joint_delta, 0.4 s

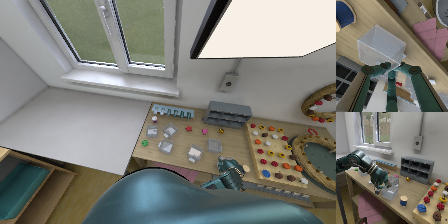R joints 88 -3 116 10 -62 -148, 182 -386 49, 51 -21 -83, 33 94 -4, 0, tips 0 -10 153, 7 4 151, -6 4 152. Torso joints 676. Base. Camera 101 -25 765, 59 -21 -78, -33 -94 0

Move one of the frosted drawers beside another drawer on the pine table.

R502503494501504498510t500522487i486486488m517483485 B500500500
